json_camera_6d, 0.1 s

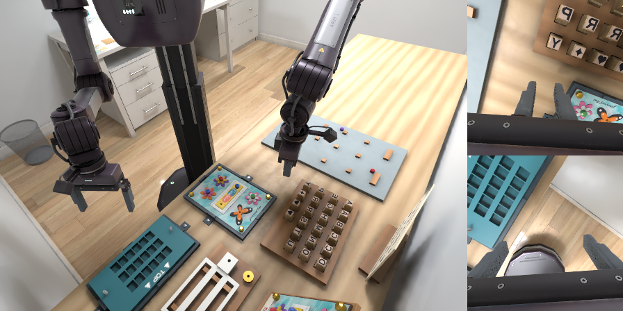R -318 127 646, 0 81 59, -100 -1 0, 110. L 158 37 742, 5 69 72, -36 68 -63, 26. Base. Camera 646, -5 -69 -72
{"right": {"position": [-0.318, 0.127, 0.646], "rotation": [-0.004, 0.590, -0.807, -1.000, -0.006, 0.000], "gripper": 0.110}, "left": {"position": [0.158, 0.037, 0.742], "rotation": [0.931, 0.231, -0.283, -0.362, 0.683, -0.635], "gripper": 0.026}, "base": [0.000, 0.000, 0.000]}

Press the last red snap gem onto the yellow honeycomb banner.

{"right": {"position": [-0.319, 0.128, 0.646], "rotation": [-0.004, 0.590, -0.807, -1.000, -0.006, 0.000], "gripper": 0.110}, "left": {"position": [0.218, 0.030, 0.745], "rotation": [0.850, 0.347, -0.397, -0.525, 0.631, -0.571], "gripper": 0.026}, "base": [0.000, 0.000, 0.000]}
